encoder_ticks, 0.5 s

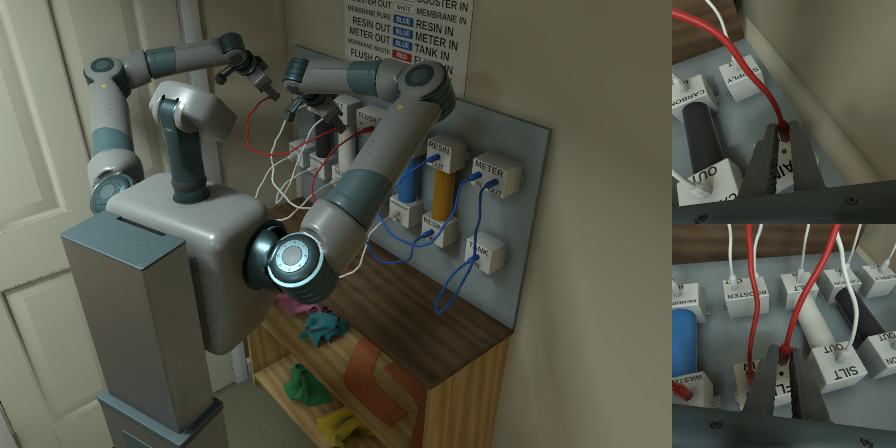R joints 125 14 -97 106 -102 82 -56, 646 36 448, 69 3 -72, 35 86 36, 14. L joints 125 49 -111 93 -101 64 -160, 786 364 442, 70 5 -71, 31 88 37, 14. Torso joints 710. Base. Camera -621 -749 1042, 72 46 -52, 52 -85 -2
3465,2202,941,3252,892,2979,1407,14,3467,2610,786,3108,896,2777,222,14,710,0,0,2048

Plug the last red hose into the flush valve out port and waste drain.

3449,2211,935,3237,869,2957,1379,0,3447,2589,790,3076,893,2757,206,0,710,0,0,2048
